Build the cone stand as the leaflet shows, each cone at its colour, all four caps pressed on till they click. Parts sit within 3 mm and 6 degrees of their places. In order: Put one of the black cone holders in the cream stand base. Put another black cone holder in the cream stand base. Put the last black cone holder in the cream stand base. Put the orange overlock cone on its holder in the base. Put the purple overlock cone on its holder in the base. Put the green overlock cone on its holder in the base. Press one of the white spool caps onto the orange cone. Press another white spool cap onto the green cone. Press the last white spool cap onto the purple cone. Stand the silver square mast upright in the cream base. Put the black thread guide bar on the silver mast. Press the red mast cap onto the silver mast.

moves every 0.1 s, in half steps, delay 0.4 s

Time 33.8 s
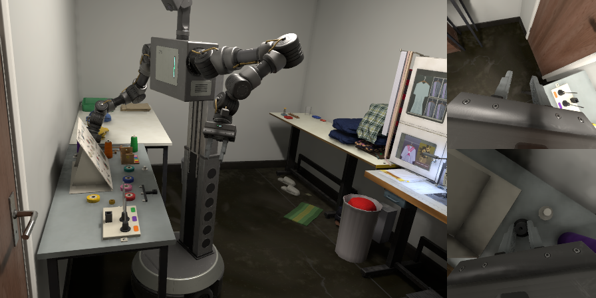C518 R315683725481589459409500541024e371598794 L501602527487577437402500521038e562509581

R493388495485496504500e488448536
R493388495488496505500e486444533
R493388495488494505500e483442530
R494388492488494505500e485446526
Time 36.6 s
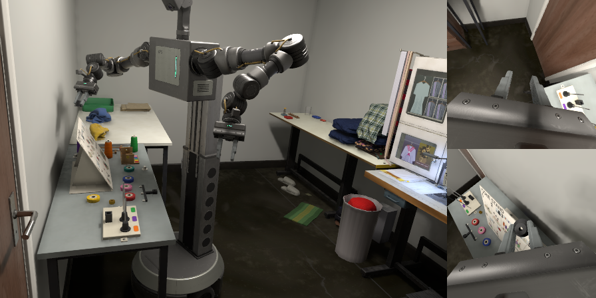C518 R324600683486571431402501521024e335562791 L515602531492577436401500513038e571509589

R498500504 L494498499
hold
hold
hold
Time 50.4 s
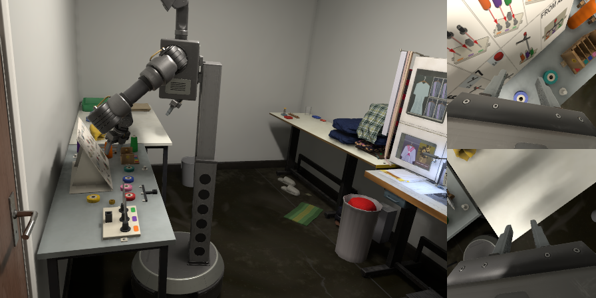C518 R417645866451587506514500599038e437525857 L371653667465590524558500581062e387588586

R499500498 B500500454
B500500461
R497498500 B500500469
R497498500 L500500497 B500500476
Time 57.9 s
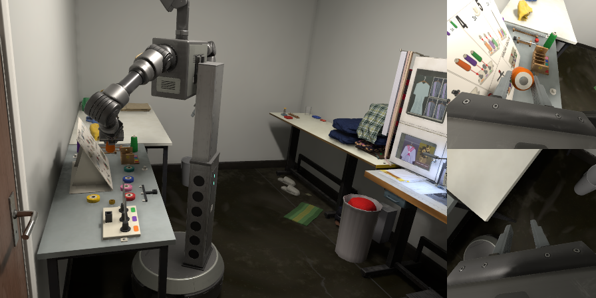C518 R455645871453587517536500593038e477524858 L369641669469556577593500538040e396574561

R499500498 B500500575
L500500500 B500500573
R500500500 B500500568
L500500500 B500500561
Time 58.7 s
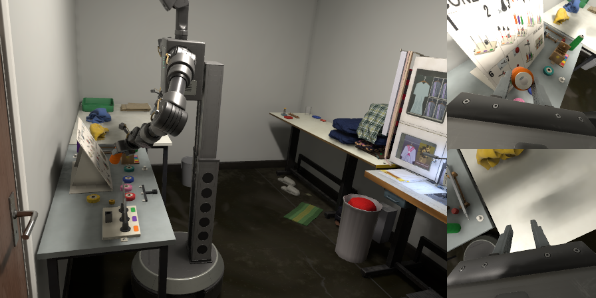C518 R382645852450587496493500600038e408524850 L390641632439556556567500574040e460574546

L498500501 B500500509
R504500502 L497500503500502500500
hold
L500498500
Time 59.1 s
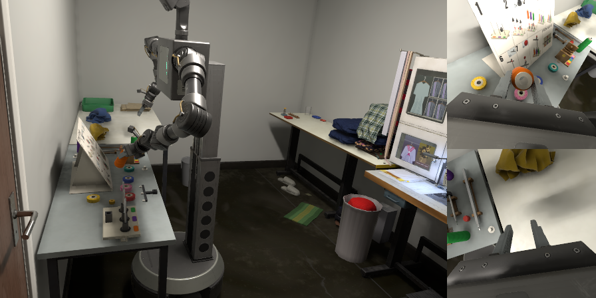C518 R363645841451587490480500598038e387524841 L398641624432556548558500582040e481574547

hold
hold
hold
L494496477497492497500
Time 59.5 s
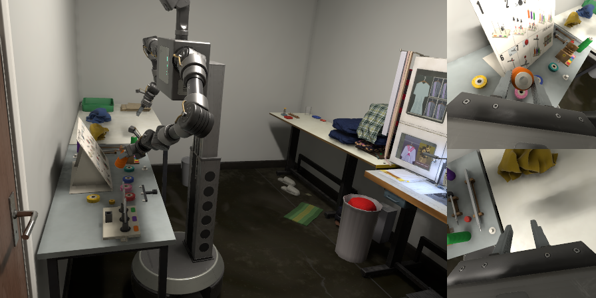C518 R363645840451587490480500598038e385524839 L399641624432556548558500581040e483574548

L488492451496484493500
L486488423493476488500
L488488406493470485500
L496486394492468484500
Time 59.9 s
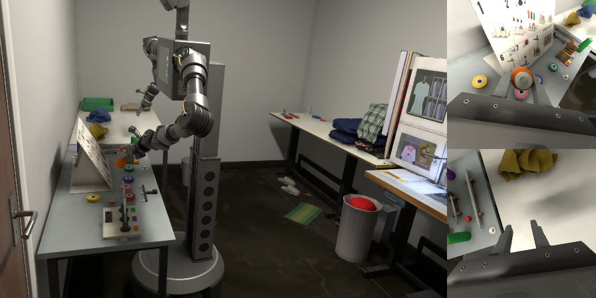C518 R363645840451587490480500598038e385524840 L399641623432556548558500582040e483574548

L505484392493466482500
L513482390492466481500
L519482391495468481500
L523482390496466480500
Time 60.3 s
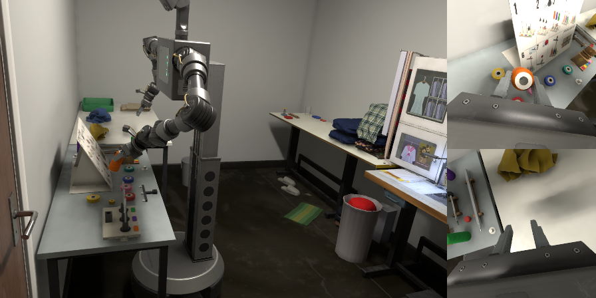C518 R363645840451587490480500598038e385524840 L396639607430564533542499591040e485567545

L524482392496468480500
L528482389496468480500
L532482388499468480500
L539480390501466479500
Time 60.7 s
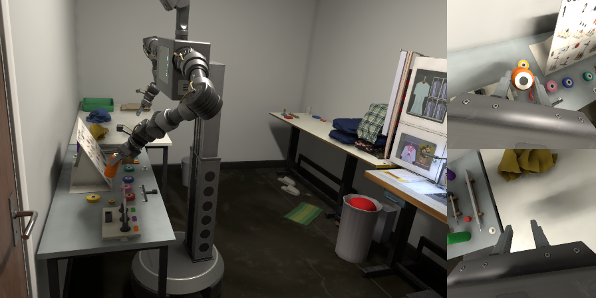C518 R363645840451587490480500598038e385524840 L399635584434574513519499598040e489555542

L545478395502468477500
L557476406502470477500
L567476421503472479500
L566484445503476485500
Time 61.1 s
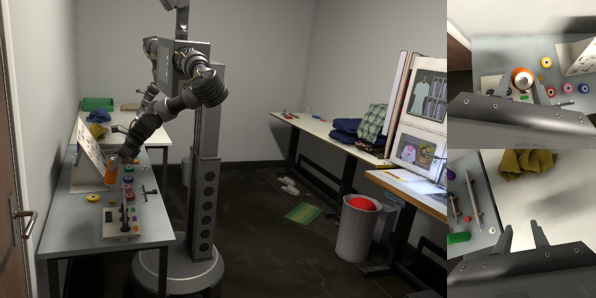C518 R363645840451587490480500598038e385524840 L404632561444583498496500600040e493544540

L557496466503482487500
L537514482502490493500
L515524493
L502520499
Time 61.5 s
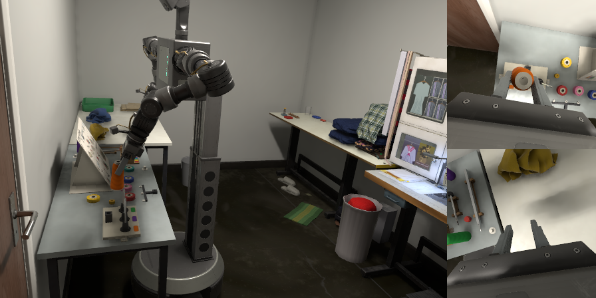C518 R363645840451587490480500598038e385524840 L416627543458590490475500597040e498535541

hold
hold
hold
hold
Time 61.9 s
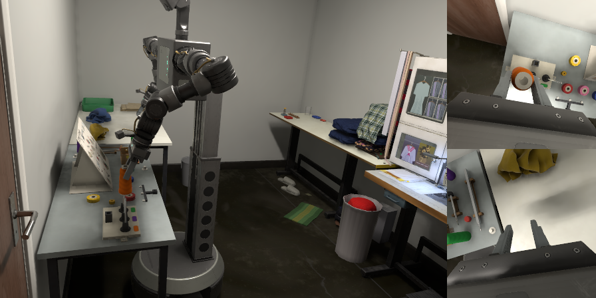C518 R363645840451587490480500598038e385524840 L422630540463592488469500595040e501532542

hold
L500522500
L501544502
L501560502
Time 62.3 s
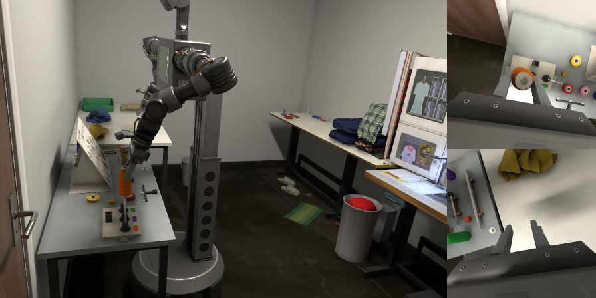C518 R363645840451587490480500598038e385524840 L422630540463592488469500595040e500532541

L500566500
L500570500
L501572502
L500570500
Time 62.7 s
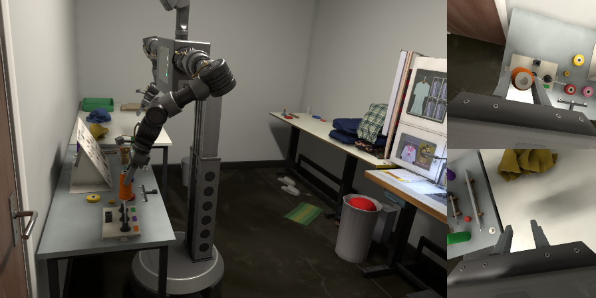C518 R363645840451587490480500598038e385524840 L422636540463592488469500595040e499534541

L501572502
L502566499e477538501
L500558500
L499544498
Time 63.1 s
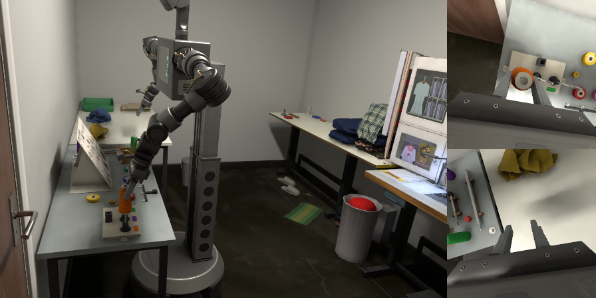C518 R363645840451587490480500598038e385524840 L422651540463592488469500595040e495543541

L501532502
L501516502
hold
hold
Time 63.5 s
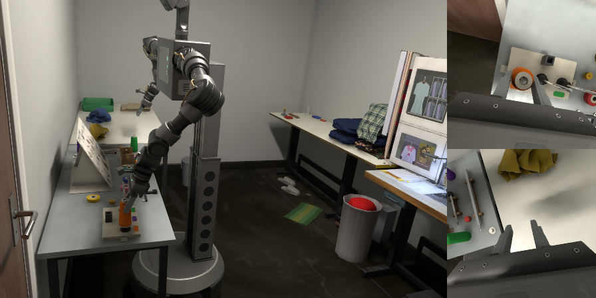C518 R363645840451587490480500598038e385524840 L422664540463592488469500595040e490552541

hold
L500502500500500500513
hold
hold
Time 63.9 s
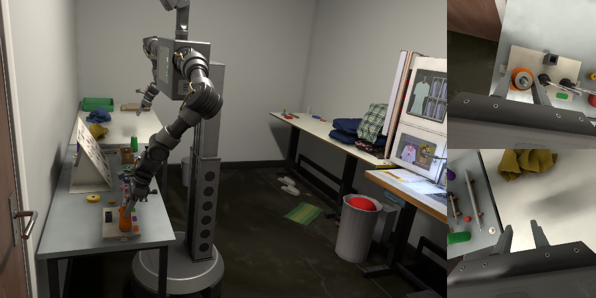C518 R363645841451587490480500598038e385524840 L422667540462592488469500595040e489555541

hold
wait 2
R485502479 L511476504
R466506456502502499500 L525450508
R447508432 L542424504500498500500
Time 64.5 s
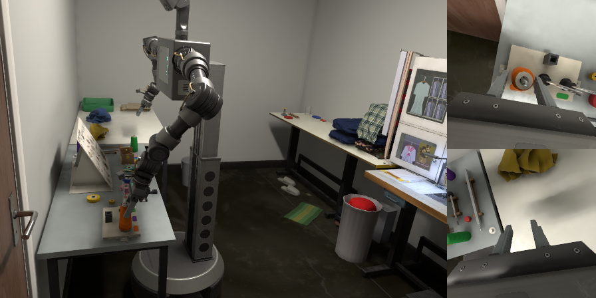C518 R363645840451587490480500598038e385524840 L422667540462592488469500595053e489555542

R437510417500502497504 L555412501500496500500
R433510410500502497500 L568416485500494503500
R432510408500502497505 L578424472498492504500
R431510407500504497500 L585428461498492504500
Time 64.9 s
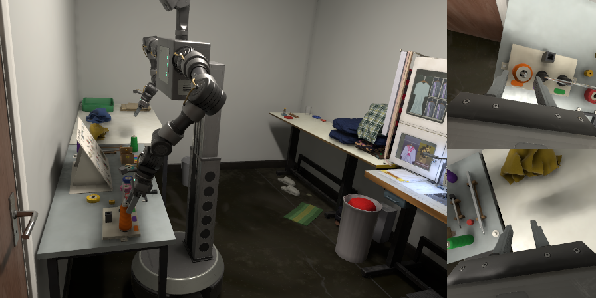C518 R359645836451587490480500598038e385524839 L425662540462592488469500595053e492551541

R432510406500504497504 L586432457499492506500
R434510404500502497500 L587434454499492506500
R434510407500502497504 L584434454498490504500
R434510407500502497500 L583432452498490504500
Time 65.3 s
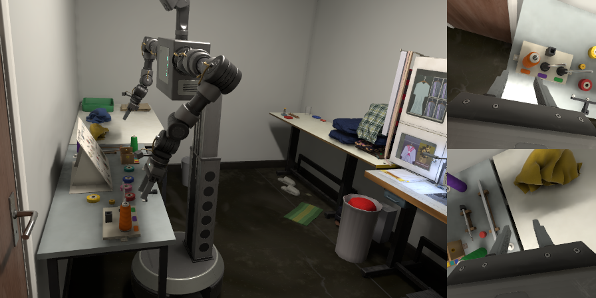C518 R344648816453588492482500598047e384525839 L440643537462591485465501593053e503532542

R434512407500504497505 L583432452498492504500e535432539
R434512407500504497500 L584434451498492504500
R434512404500502497504 L583434450498490504500
R437510405502502496500 L581436451498490504500
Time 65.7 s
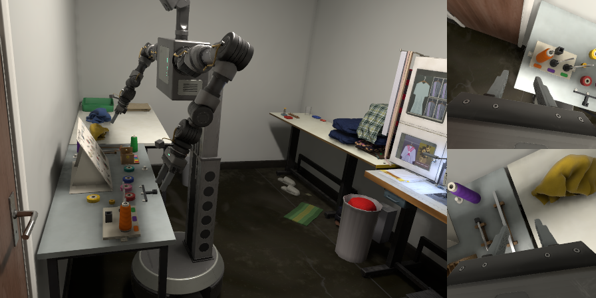C518 R331650799454588493484500599055e383537839 L456631528460590482459500591053e511512548

R438510403502502496504 L577438452498492504500
R440512402500504497500 L571444457497494503500
R445512405500504497500 L560454463497494503500
R460510414 L545466473498494501500
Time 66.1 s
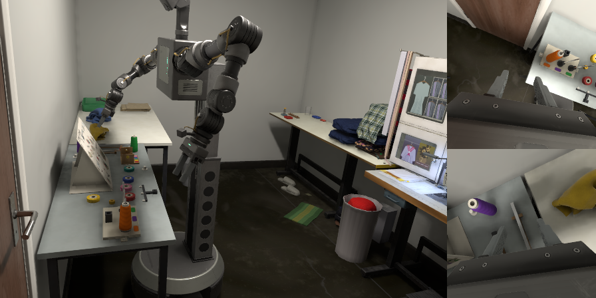C518 R316653778455589494486500599064e377557832 L475616517458588478453500588053e518499556

R476508424502502499500 L530476480
R494508443 L516488492500498500500
R505504462
R507502481
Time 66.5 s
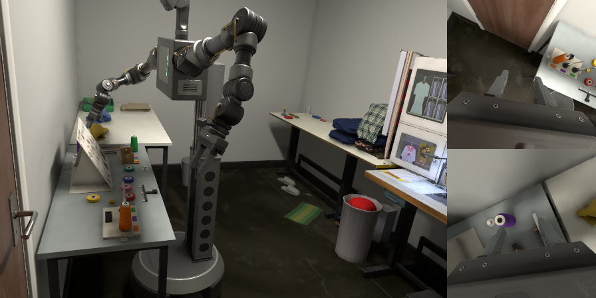C518 R303655758457590495489500599068e366574816 L489605509457587474449500586053e522492562

R505500493499500498500
hold
hold
hold
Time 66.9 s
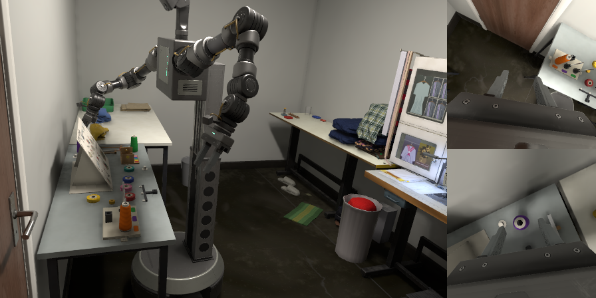C518 R302656747458590496489500599068e361580806 L492602507458587474447500585053e522490564

R492516499500500500492
R485532497500500500490
R487540497
R493538498
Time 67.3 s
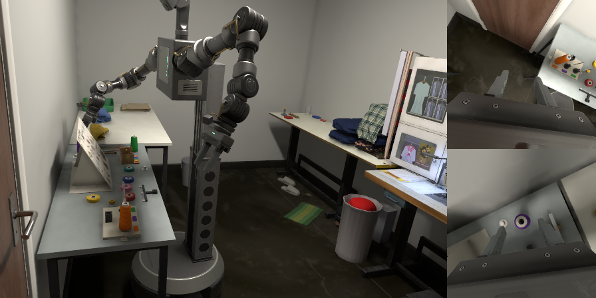C518 R302656747458591495489500599068e361581805 L491602507458587474447500585053e522490564

R497538500
R500536500
R501534502
R501530502
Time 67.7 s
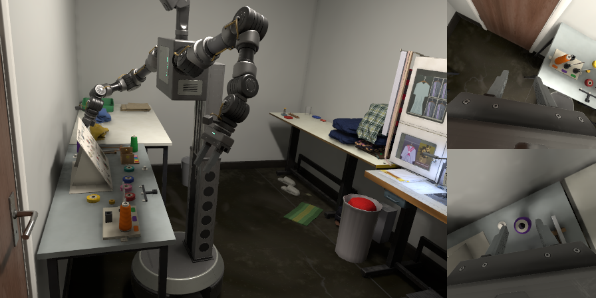C518 R300662747458591496489500599058e361583803 L491602507458587474447500585053e522490564

R500520500
hold
hold
R500498500500500500478
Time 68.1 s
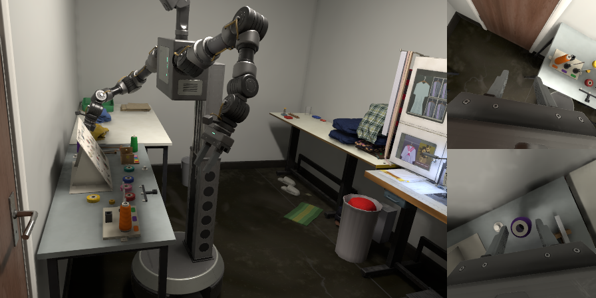C518 R300670747458591496489500599058e362586802 L492602507458587474447500585053e522490564

hold
hold
hold
hold
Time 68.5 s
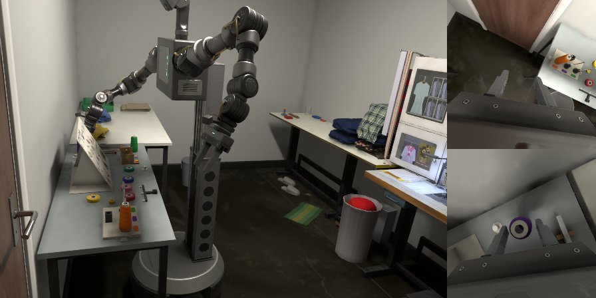C518 R300671747458591495489500599058e362587801 L491602507458587474447500585053e522490564

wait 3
R500474500
R502444499
R507416496500502503500
R517400489500504503500
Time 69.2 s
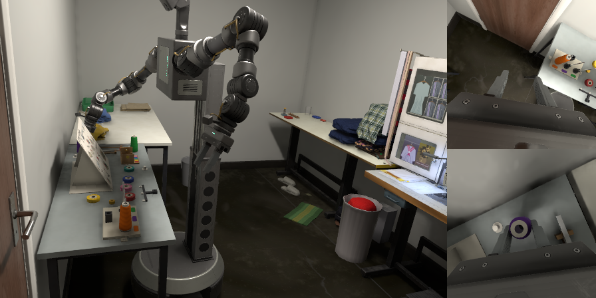C518 R300671747458591495489500599040e362587801 L491602507458587474447500585053e522490564

R526392481500504503500
R531394475500504503500e461460488
R531408475500504503500e452450483
R526422478501504502500e448444478
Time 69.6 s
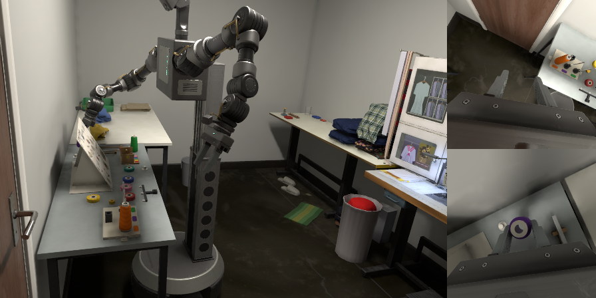C518 R301659746457590496490500600040e361583804 L491602507458587474447500585053e522490564

R523430481501504502500e441422476
R522432477501504502500e429392468
R524434475501504502500e428376461
R525434471e435374450
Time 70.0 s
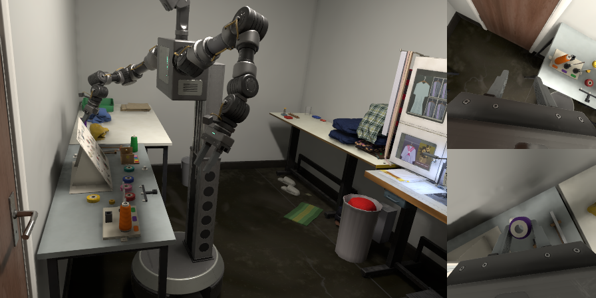C518 R307639741454589496493501600040e355575803 L492603507458587474447500585053e522490564

R528428461500504500500e440364425
R529420450e444356407
R530414439501504502500e457356385
R530416433e474360374
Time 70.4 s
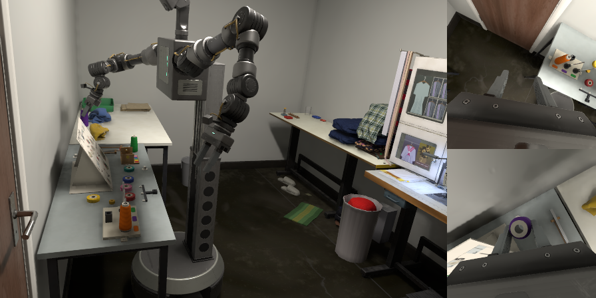C518 R311625736452588497495500600040e342556797 L491602507458587474447500585053e522490564

R530416423e491360370
R529422419e513362368
R528428415e530368374
R527430410e544378383
